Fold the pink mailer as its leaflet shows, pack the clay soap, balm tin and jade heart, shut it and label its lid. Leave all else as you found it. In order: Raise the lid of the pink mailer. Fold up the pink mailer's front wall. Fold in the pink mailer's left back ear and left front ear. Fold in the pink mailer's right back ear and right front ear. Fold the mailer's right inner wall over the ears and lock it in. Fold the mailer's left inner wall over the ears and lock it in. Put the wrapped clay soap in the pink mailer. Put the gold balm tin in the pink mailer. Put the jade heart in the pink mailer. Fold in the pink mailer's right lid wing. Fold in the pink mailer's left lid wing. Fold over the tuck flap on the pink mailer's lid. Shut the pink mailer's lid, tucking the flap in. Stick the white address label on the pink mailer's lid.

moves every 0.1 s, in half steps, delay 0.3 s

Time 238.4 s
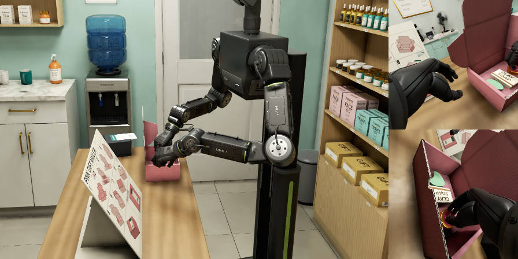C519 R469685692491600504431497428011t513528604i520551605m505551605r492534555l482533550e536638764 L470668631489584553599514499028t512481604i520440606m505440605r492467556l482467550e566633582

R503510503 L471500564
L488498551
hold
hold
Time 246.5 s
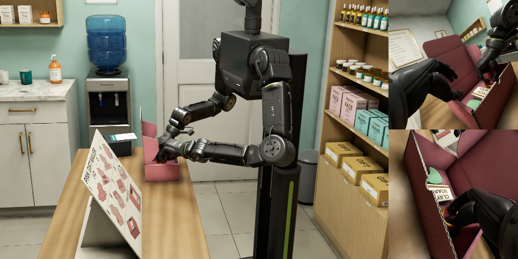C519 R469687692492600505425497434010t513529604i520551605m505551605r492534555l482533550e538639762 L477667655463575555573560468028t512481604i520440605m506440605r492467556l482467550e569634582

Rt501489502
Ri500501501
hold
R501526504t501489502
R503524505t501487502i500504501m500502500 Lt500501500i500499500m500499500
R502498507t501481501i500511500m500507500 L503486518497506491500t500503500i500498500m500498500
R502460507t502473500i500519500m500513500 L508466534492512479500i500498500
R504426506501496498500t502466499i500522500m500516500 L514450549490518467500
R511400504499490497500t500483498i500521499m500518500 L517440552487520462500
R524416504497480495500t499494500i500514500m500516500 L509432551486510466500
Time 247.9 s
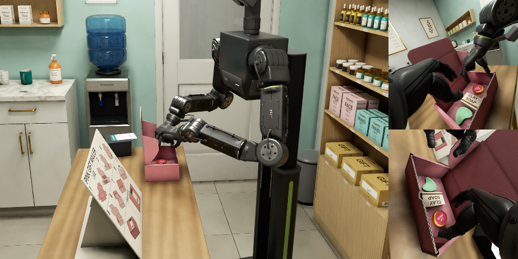C519 R472673693494600503431498428068t513497604i520579605m505577605r492534555l482533550e534636768 L479655666487585551581539457033t512484604i520438605m506438605r492467556l482467550e565641595

R552490508492452485500 L457426517492454506500e458516579
R552490508492452485500 L456424513496456511500e454506552
R550490508492452485500 L456424513505458518500e452498531
R549488510488452486500 L458422514513462523500e455494517
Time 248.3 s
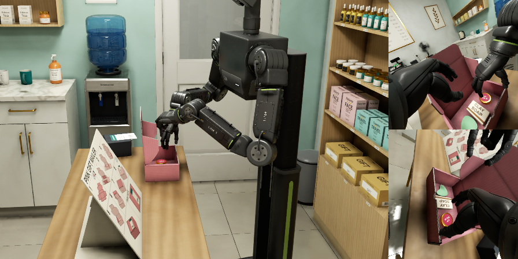C519 R480670694501600499452500412066t513500604i520579605m505579605r492534555l482533550e528628778 L472643670479588542590534472033t512484604i520438605m506438605r492467556l482467550e559645608

R546486513481454488500 L460426514519466527500e459494510
R547482517475456488500 L456434513519472527500e455490502
R544480519470460490500 L446448510515476526500e455488502
R536480524467464491500 L436470504512484521500e454488504
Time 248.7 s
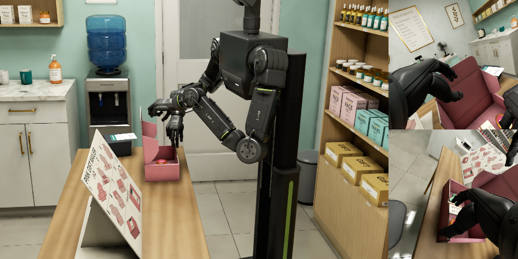C519 R488669695509599495477497403066t512500604i520579605m505579605r492534555l482533550e522619785 L464630672461583539590544495033t512484604i520438605m506438605r492467556l482467550e551645613

R526484531462468494500e500448532 L427492497506490514500e458488505
R496496545460480500500e519462527 L443504494e468490502
R461510561458494507500e541486515 L466506493
R430526574461510517500 L489502496
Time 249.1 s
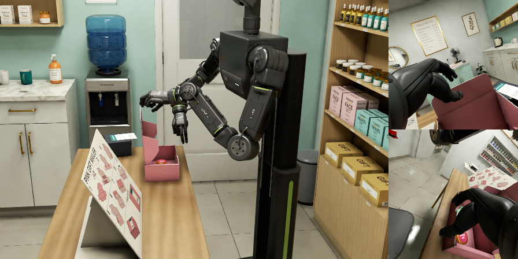C519 R494665698517597480499480402066t512500604i520579605m505579605r492534555l482533550e520609792 L453624673447575540583555508033t512484604i520438605m506438605r492467556l482467550e544643613

R412536583469522524500
R413544573480526523500
R423550555489524520500
R442550530496516513500
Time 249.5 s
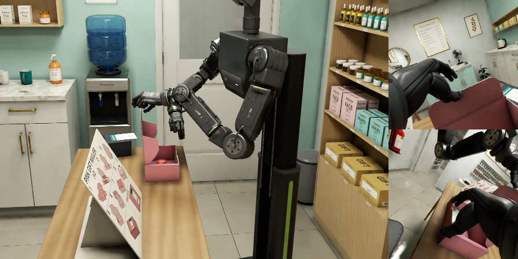C519 R485668708510591459500459409066t512500604i520579605m505579605r492534555l482533550e527609793 L449624673446574539583556509033t512484604i520438605m506438605r492467556l482467550e541642613

R459548510499510508500
R477536499
hold
hold
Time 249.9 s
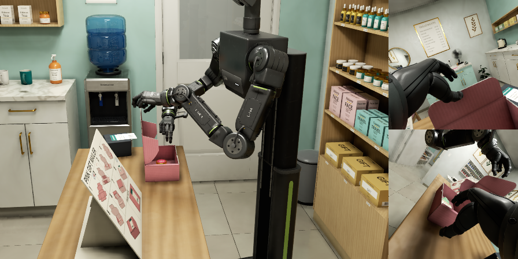C519 R474676715498589454495454411066t512500604i520579605m505579605r492534555l482533550e531616788 L449624673446574539583556509033t512484604i520438605m506438605r492467556l482467550e541642613

hold
hold
hold
hold
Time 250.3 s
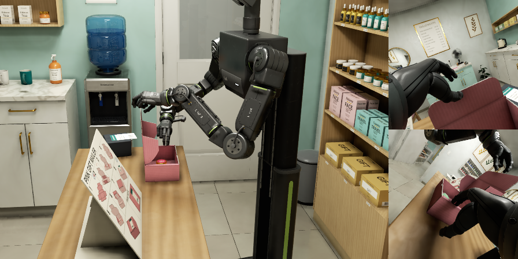C519 R472678715497589455494454411066t512500604i520579605m505579605r492534555l482533550e530618787 L449624673446574539582556509033t512484604i520438605m506438605r492467556l482467550e542642613

Rm500499500
R503500497 L505498497
L508498496
hold
L505498497
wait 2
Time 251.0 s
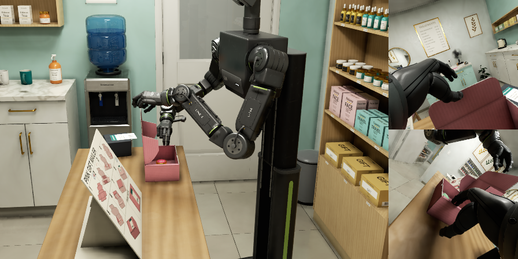C519 R472678715497589455494454411066t512500604i520579605m505579605r492534555l482533550e530618787 L449624673446574539582556509033t512484604i520438605m506438605r492467556l482467550e542642613

hold
R503506499
R503510499
R503514499
hold
R501512496
R501512496m501496502
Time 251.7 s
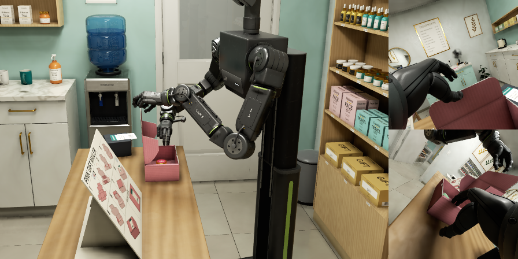C519 R472679715497589454494454411067t512500604i520579605m505580605r492534555l482533550e531619786 L449624673446574539582556509033t512484604i520438605m506438605r492467556l482467550e542642613

R501514496i500498501m501495502
Ri500497501
R504516495m500493502
hold
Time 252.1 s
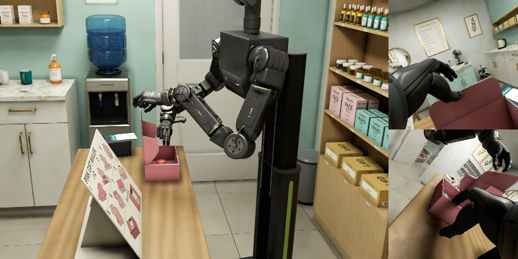C519 R472679715497588453494453412068t512500604i520580605m505582604r492534555l482533550e531620786 L449624673446574539582556509033t512484604i520438605m506438605r492467556l482467550e542642613

Ri500495500m500492502
Rm500491502
Rm500490503
Ri500495501
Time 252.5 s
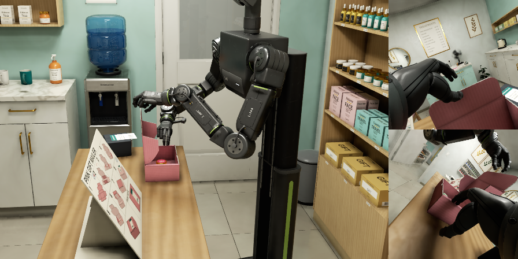C519 R472679715496588452494452413068t512500604i520580605m505582604r492534555l482533550e531620785 L450624673446574539582556509033t512484604i520438605m506438605r492467556l482467550e542642613

Ri500495501m500489503
R502516494i500495501 Lt500498500i500501500m500502500
R502518494m500488502 L499510497501500503500t500494500i500505500m500506500
L497524497
Rm500487502 L497532497t500495500i500505500m500506500
L497534497499502502500t500496500i500506500m500506500
Rm500486502 L499528497t500496500i500505500m500506500
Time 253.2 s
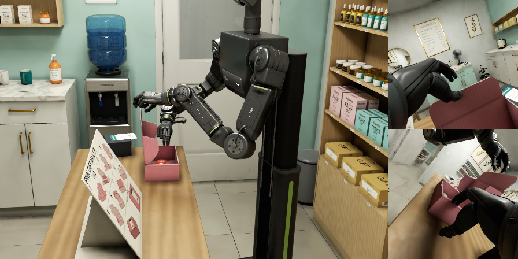C519 R472679715496587452494451413067t512500604i520579605m506582605r492534555l482533550e531620785 L450625673445574540582556509027t512481604i520441605m506441606r492467556l482467550e543642613

L501522498t500496500i500506500m500506500
Rm500485502 L501512498t500496500i500506500m500506500
Lt500496500i500506500m500506500
Rm499485501 L499502497t500495500i500506500m500506500
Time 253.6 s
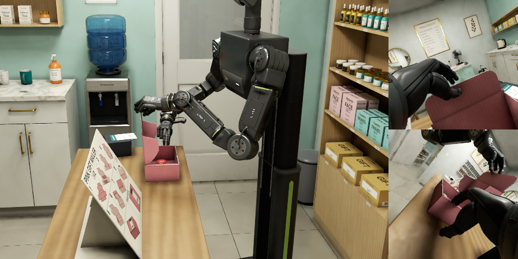C519 R472679715496587451494451413067t512500604i520579605m506581605r492534555l482533550e531620785 L449630673445573540582557508015t512475605i520447606m506449606r492467556l482467550e545643613

Rm499484501 Lt500495500i500506500m500505500
Lt500497499i500503499m500502499
Rm500483501 Lt501490496i498507497m499504497r500499498l500500499
Lt502482492i497511494m499507495r500500497l501500498
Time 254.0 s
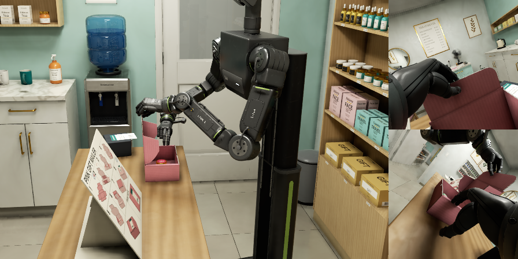C519 R472679715496587451494451413067t512500604i520578605m505581605r492534555l482533550e531620785 L450631673445573540582557508004t513471605i520453607m506456606r492467556l482467550e546643613

Lt502478491i497511495m499508495
Rm499482500 L507502498501500503500i498511495m499508495r500500498l501500498
L520502498500500506500r500500498l500500498
L532504500499500510500r500500498
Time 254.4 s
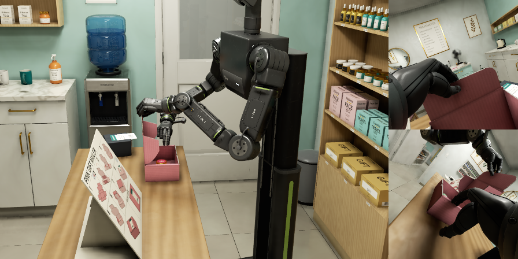C519 R472679715496587451494451413067t512500604i520578605m506581605r492534555l482533550e531620785 L450631673445573540582557508000t513469604i520455605m505458604r492466554l482467549e546643613

Rm499481500 L537506502498500512500m500508496r500500498l500500498
Ri500497500 L539508502498500512500
Rm500481500 L539510502500500513500t501481492i497512495r500500498l501499498
L537514502499500515500
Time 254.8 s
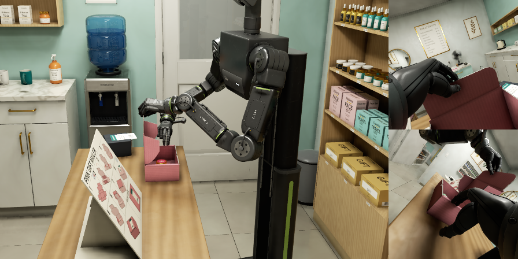C519 R472679715496587451494451413066t512500604i520578605m505581605r492534555l482533550e531620785 L453631673442571540580560508000t513468604i521455605m504458604r492466552l482467547e551645613

Rm500480500 L537516502499500516500r500500498l500499498
L534524500498500525500
Ri500498501 L529534501497500535500e588508539
L521546500496500539500t500482492i495512495m500509495r500499499l500499499
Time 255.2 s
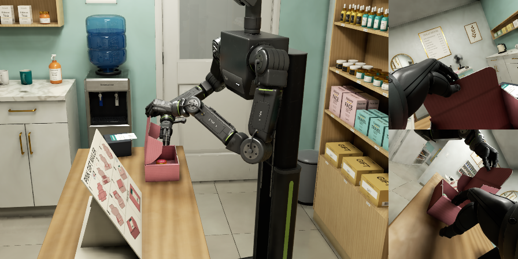C519 R472679715496587451494451413066t512500604i520578605m505580605r492534555l482533550e531620785 L459632674437567539575566508000t514468604i522455605m505458604r492466550l483466545e560646614

Ri501498501m500479500 L513554500495500536500
L506562502494500532500t500484492i495512495
Ri501498500m501479499 L497572501495500528500r499499499
Rm501479499 L492566499498502518500
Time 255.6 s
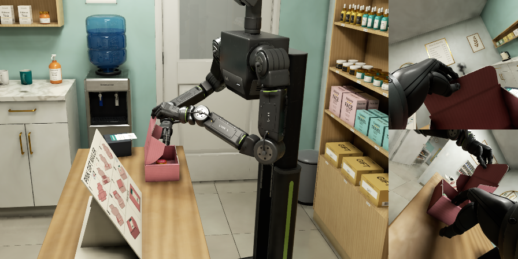C519 R472679715496587451494451413066t512500604i519578606m504580605r492534555l482533550e531620785 L464635674425554538560579507000t516465603i522453606m507457605r492466548l482466543e574647622

Ri501499500
Rm501478499 Lt501482492i498508497m496512494r500499500
L496512499t502480491i499506498
hold
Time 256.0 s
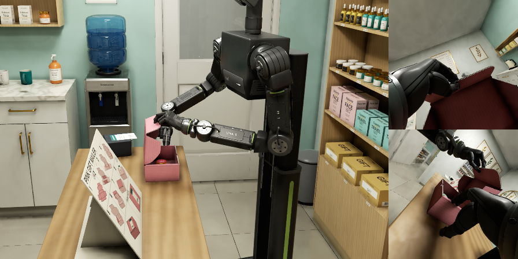C519 R472679715496587451494451413066t512500604i520578606m505580605r492534555l482533550e531620785 L465642674417542537547588505000t514467603i519456605m508454606r491465547l482465543e583644643

Lt504480491m503516492
Rm500477498 Lt503487495i499504498m504513494e498502493
Ri500499500 L495510496t501497499i499501500m501503499
Rm500477498 L497510497t500501500i500499500m500499500e498504487
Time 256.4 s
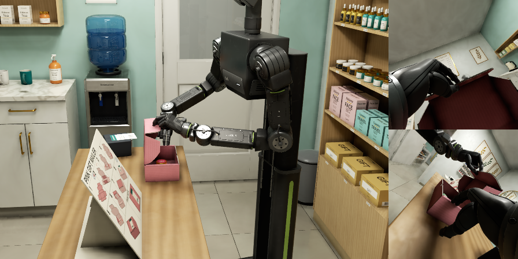C519 R472679715496587451494451413066t512500604i520578606m505580605r492534555l482533550e531620785 L465643675417541537546589504000t512467603i520456605m500451607r492464547l482465543e583644645

Rm501477498 L496510499501500496500t499502500i500499500m499499500
L496512499502500494500t499502500i500499500m499499500
Ri500500499 L494512498501500492500t499503500i500498500m499498500
Rm500476498 L494514498501500492500t500507501i500490500m500495499r500501502l500501502
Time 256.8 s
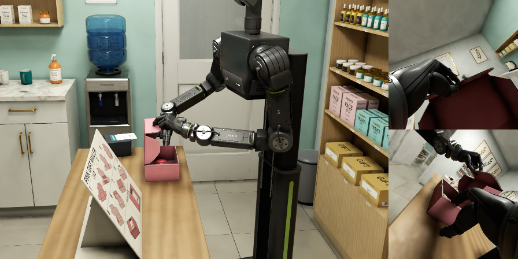C519 R472679715496587451494451413066t512500604i520578605m505580605r492534555l482533550e531620785 L465644674417541537546589505003t513468603i520454606m501450607r492464547l482465543e583644643

L496516499501500492500t500513501i501483500m503490498r500501503l500502505e495504482
Ri500501500 L499520497502500492500t501517501i500479498m504485497r500503504l500501503e497504482
Ri500501501 L499520497501500490500t500515501i499479497m506484496r500501505e498504480
L496520499502500488500t500510500i499491499m505489497l500500502
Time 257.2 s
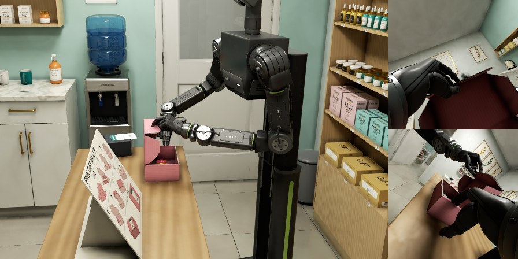C519 R472679715496587451494451413066t512500604i520578605m505580605r492534555l482533550e531620785 L465645674418544537549587505015t512473604i520448606m500443607r492465548l482466544e583645641

L496518499502500482500i500499501m502498500r500499504
Rm500476498 L496518499503500478500i501504502m500503502r500500503
L496520499504500474500m499504502r500500503l500500502
Rm500475498 L494522498505500472500i500502500r500500503
